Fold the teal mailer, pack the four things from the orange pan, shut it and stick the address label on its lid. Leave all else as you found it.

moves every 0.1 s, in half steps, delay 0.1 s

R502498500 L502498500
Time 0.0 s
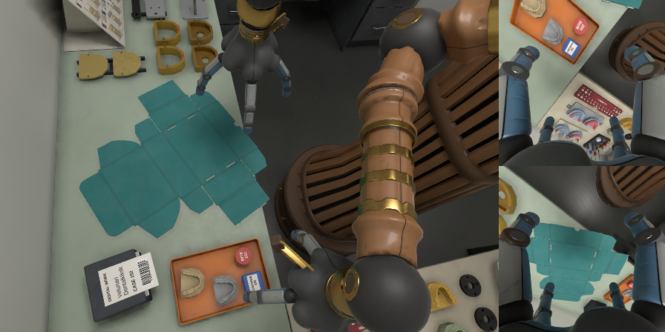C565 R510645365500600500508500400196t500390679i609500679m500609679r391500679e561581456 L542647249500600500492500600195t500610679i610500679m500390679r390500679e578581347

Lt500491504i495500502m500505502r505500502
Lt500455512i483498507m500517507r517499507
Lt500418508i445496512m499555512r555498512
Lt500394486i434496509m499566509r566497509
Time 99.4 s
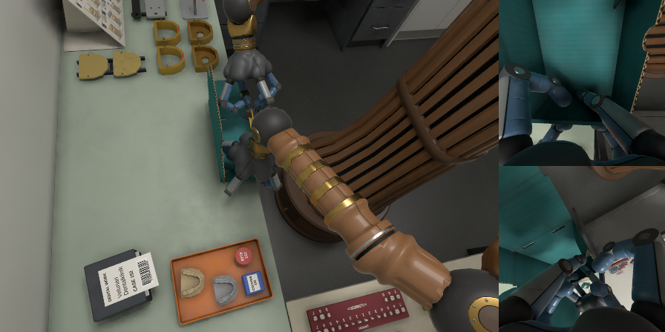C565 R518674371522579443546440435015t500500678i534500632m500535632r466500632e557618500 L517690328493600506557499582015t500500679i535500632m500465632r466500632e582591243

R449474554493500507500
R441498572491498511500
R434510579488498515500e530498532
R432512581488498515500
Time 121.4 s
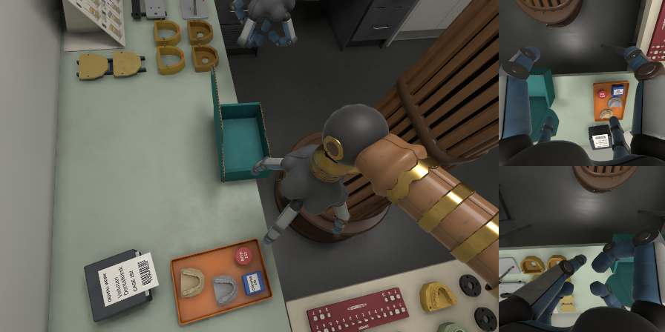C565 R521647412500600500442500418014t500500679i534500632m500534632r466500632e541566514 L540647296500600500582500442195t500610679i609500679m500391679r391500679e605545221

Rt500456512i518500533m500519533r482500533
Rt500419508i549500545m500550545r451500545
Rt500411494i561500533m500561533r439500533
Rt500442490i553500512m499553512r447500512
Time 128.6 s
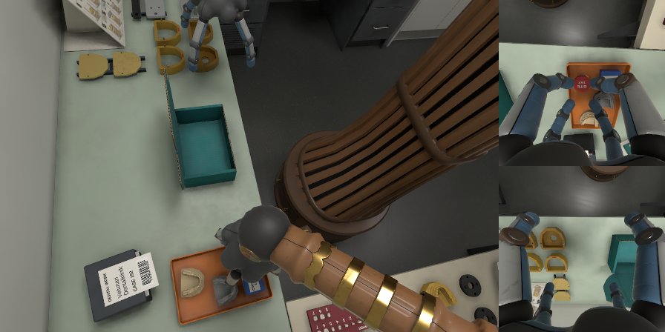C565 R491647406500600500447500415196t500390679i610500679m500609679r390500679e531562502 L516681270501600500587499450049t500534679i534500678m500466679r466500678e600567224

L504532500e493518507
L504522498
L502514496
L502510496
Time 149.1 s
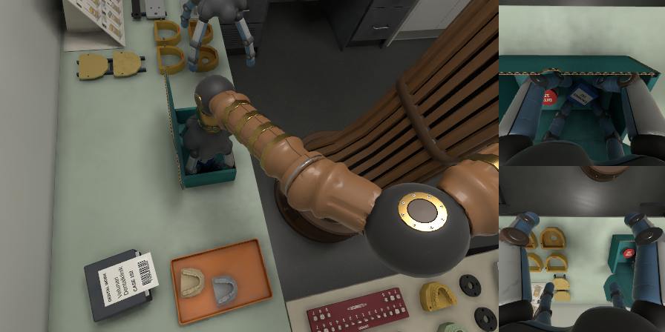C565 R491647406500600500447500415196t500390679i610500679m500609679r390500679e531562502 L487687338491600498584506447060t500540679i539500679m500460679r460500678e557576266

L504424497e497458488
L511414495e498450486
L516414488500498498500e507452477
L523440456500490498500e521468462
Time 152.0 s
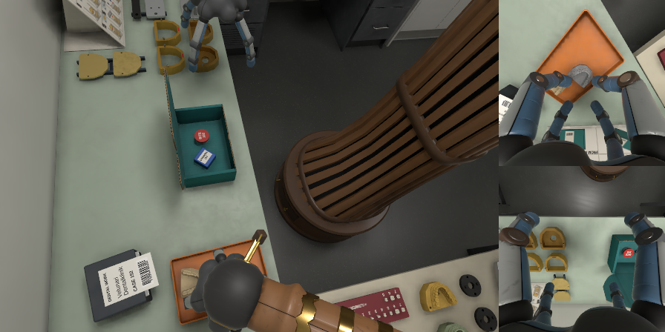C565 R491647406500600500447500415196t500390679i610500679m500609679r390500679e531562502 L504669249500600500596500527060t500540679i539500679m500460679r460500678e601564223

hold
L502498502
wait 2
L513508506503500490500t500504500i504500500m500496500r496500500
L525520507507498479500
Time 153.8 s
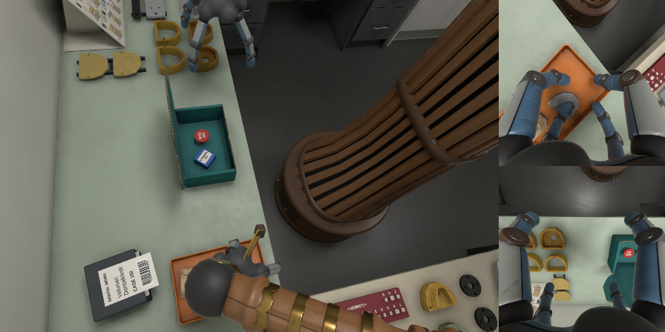C565 R491647406500600500447500415196t500390679i610500679m500609679r390500679e531562502 L519682258529595509591469527068t500544679i544500679m500456679r456500678e592574230

L496474503497500508500
L481464494494500515500
L464470484492500529500e518476484
L452482480489500539500e524484483
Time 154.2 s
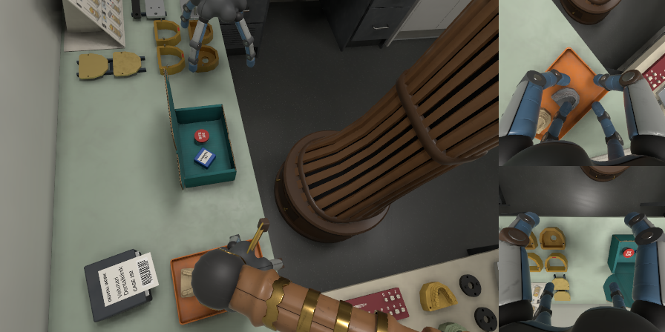C565 R491647406500600500447500415196t500390679i610500679m500609679r390500679e531562502 L515677258521598506594478527068t500544679i544500679m500456679r456500678e596569227

L459490485490500533500e520494488
L475494493495500522500e513502493
L488496497e504502498
L498498500500500504500
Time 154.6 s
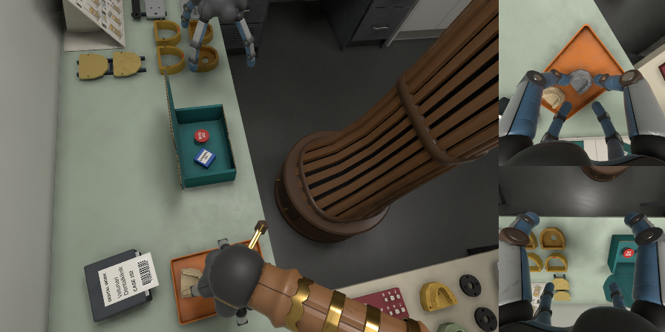C565 R491647406500600500447500415196t500390679i610500679m500609679r390500679e531562502 L507675254501600500596499528068t500544679i544500679m500456679r456500678e600568224

hold
hold
L504510502500514500500
L504526502500526500500
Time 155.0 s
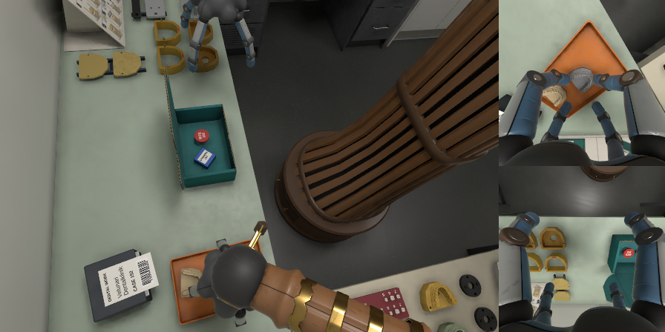C565 R491647406500600500447500415196t500390679i610500679m500609679r390500679e531562502 L507676254500600500596500527068t500544679i544500679m500456679r456500678e600568224

L502540502500526500500
L502546502500520500500e486524512
L502542502500512500500
L502532502
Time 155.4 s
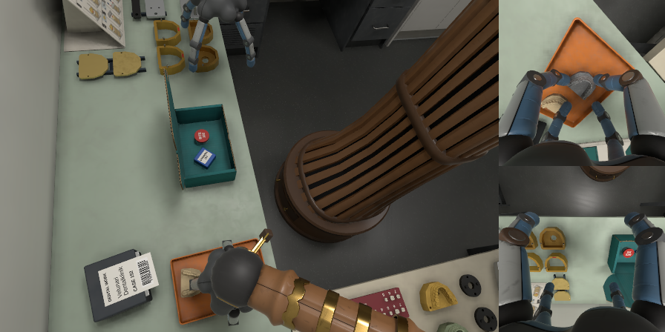C565 R491647406500600500447500415196t500390679i610500679m500609679r390500679e531562502 L507685255500600500600500509068t500544679i544500679m500456679r456500678e599573226

L504522502
L504514500
L504512500
Lm499500501
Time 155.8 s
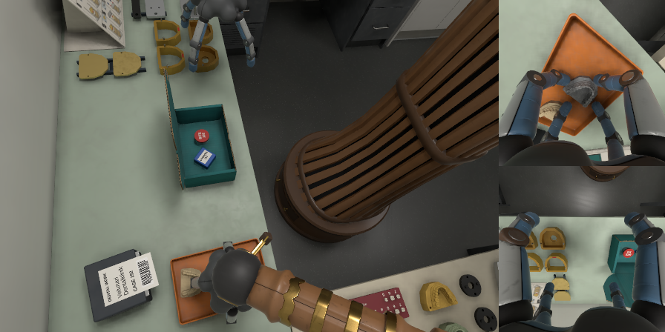C565 R491647406500600500447500415196t500390679i610500679m500609679r390500679e531562502 L507689255499600500600501508068t500544679i544500679m501457678r456500678e599575226

hold
Lm499499501
hold
Lt500497500i497500500m500502501r502500501
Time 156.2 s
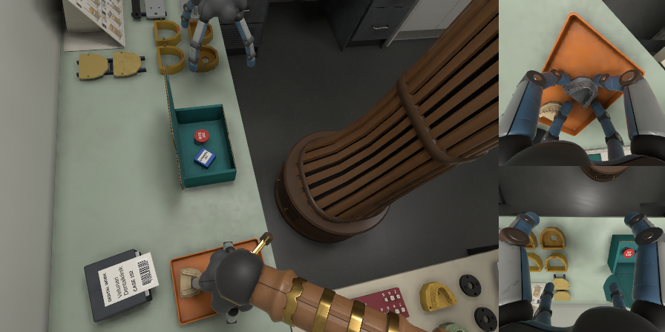C565 R491647406500600500447500415196t500390679i610500679m500609679r390500679e531562502 L507690255499600500600501508067t500543679i544500679m500457679r458500678e599576227

Lt500491500i491500500m500508500r506500501
Lt500488500i488500500m500513500r511500501
Lt500501500i500500499m500513500r500500499
L502504502500500500500t500501499i498500499m500506499r504501499
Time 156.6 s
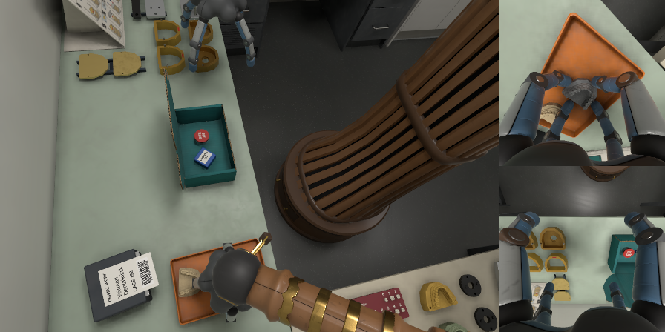C565 R491647406500600500447500415196t500390679i610500679m500609679r390500679e531562502 L507689255500600500600500508053t500537680i540500680m500464680r459499680e598576227

Lt500486494i482500492m500515492r518501492
Lt500474489i467499485m501527485r533499485
Lt500468484i458500477m500537477r543499477
Lr542501477
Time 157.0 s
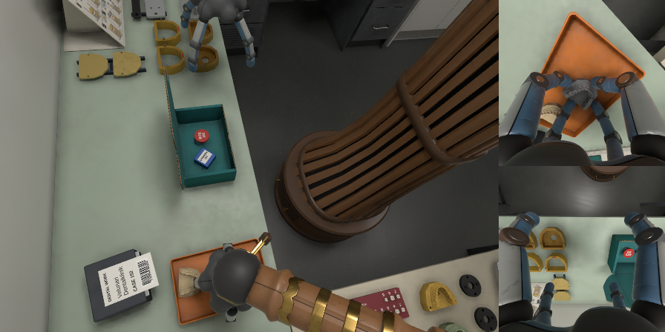C565 R491647406500600500447500415196t500390679i610500679m500609679r390500679e531562502 L507690255500600500600500508050t500535679i538500678m499466679r461499679e599576227

Lt500471485m501538477
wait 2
L502488500
L502470500
L504454500t500479488i464499479m500532480r535499480e497474496
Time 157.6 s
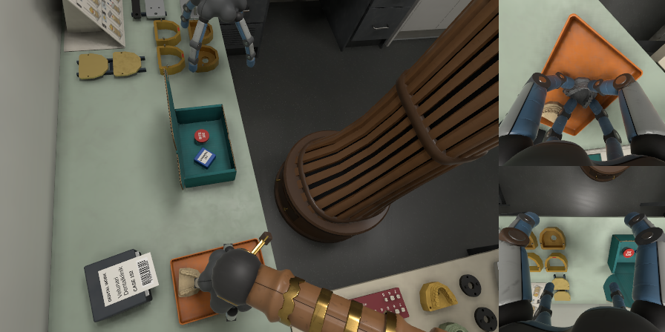C565 R491647406500600500447500415196t500390679i610500679m500609679r390500679e531562502 L507687255500600500600500508038t500528676i535502678m501471677r466500677e599574226

L502436502i462498478r536500479e497462494
L501416508500502500500e499454492
L501410522500506500500m499534478e495454495
L498428552500516500500e483464504
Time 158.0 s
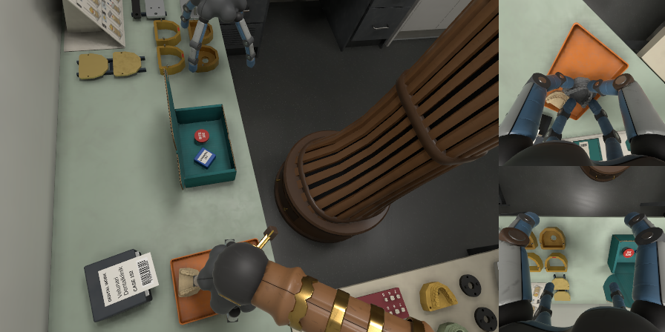C565 R491647406500600500447500415196t500390679i610500679m500609679r390500679e531562502 L507670257499600500600501506039t500528676i535501678m500470678r466499678e600564224

L492456582498526502500e466480516
L490478598498530502500e451492526
L492490604498532502500e448498530
L492496604500532502500e443504536
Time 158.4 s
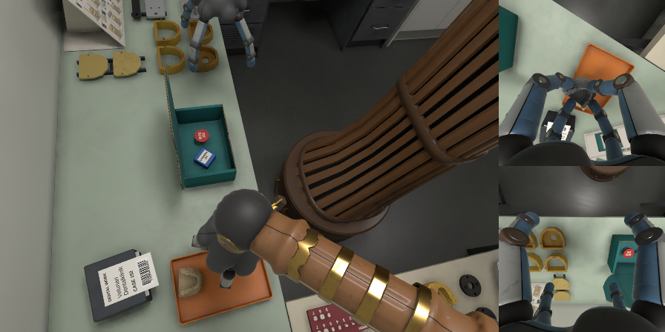C565 R491647406500600500447500415196t500390679i610500679m500609679r390500679e531562502 L505664276498600498599502484040t500529676i535500678m500469678r466499678e592560228

L490496604500530502500e443502538
L490496604500528502500e443506542
L486498601500524502500e442510545
L482498601500518502500e440512551
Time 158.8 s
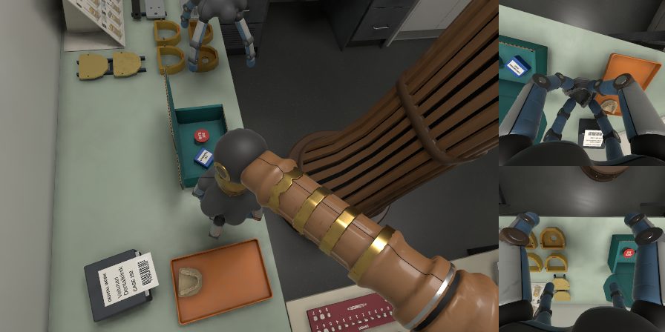C565 R491647406500600500447500415196t500390679i610500679m500609679r390500679e531562502 L501664299496600498593503464040t500528676i535500678m500469678r466499678e580560236

L482502601500514502500e439512555
L478500600500512502500e438512561
L476500600502510502500e440514565
L476502600502508502500e441516570
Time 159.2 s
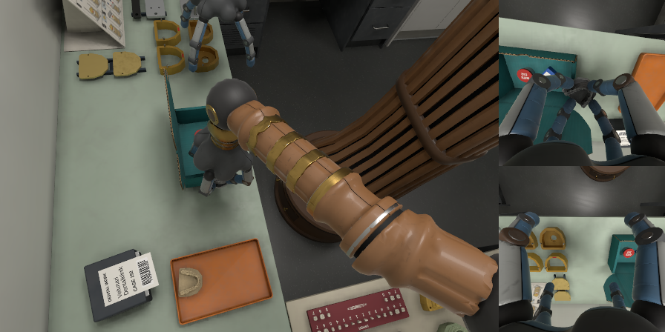C565 R491647406500600500447500415196t500390679i610500679m500609679r390500679e531562502 L496665321495600499589504455040t500528676i535500678m500469678r466499678e567562249

L476502598500508502500e443516574
L476500598500508502500e447516576
L477500596500508502500e450514579
L479500588500506502500e457514575
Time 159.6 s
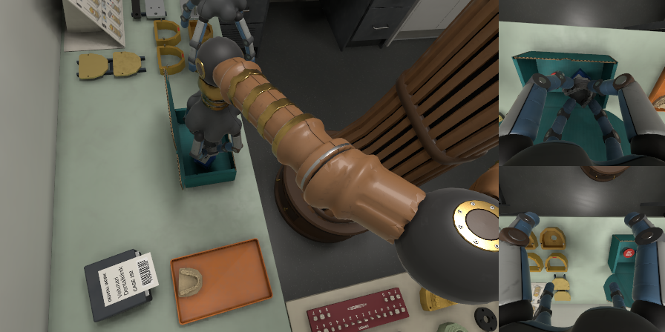C565 R491647406500600500447500415196t500390679i610500679m500609679r390500679e531562502 L490665343495600498586504450040t500528676i535500678m500469678r466499678e555565265

L483500577502506502500e464508566
L488500553e476510548
L492498529502502502500e487506529
L499498512e492504517
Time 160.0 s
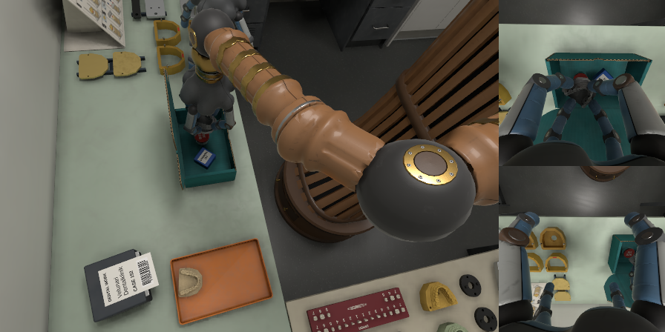C565 R491647407500600500447500415196t500390679i610500679m500609679r390500679e531562502 L486666356494600499585504447040t500528676i535500678m500469678r466499678e550566275

Le497506510
hold
hold
hold
hold
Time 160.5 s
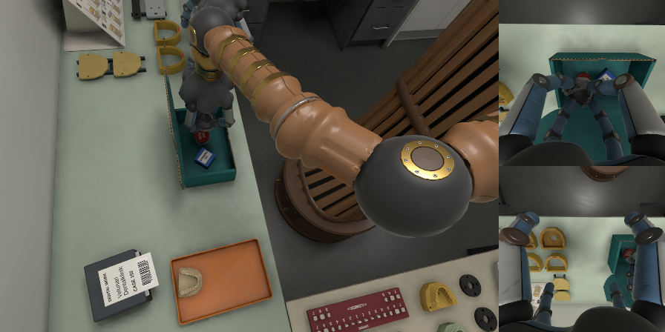C565 R491647406500600500447500415196t500390679i610500679m500609679r390500679e531562502 L486666357494600499585505447040t500528676i535500678m500469678r465499678e550566276

L504496497
L505496495
hold
hold
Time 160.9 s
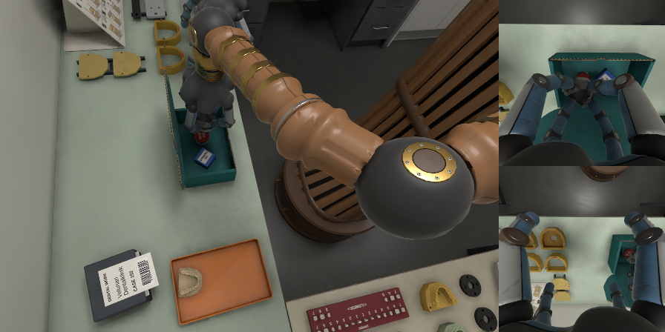C565 R491647406500600500447500415196t500390679i610500679m500609679r390500679e531562502 L487666356494600499585505447040t500528676i535500678m500469678r465499678e550566275

L502498498498500500500
hold
Rt500506500i494500500m500494500r506500500 L502506500
Rt500512500i488500500m500489500r512500500 L500520498
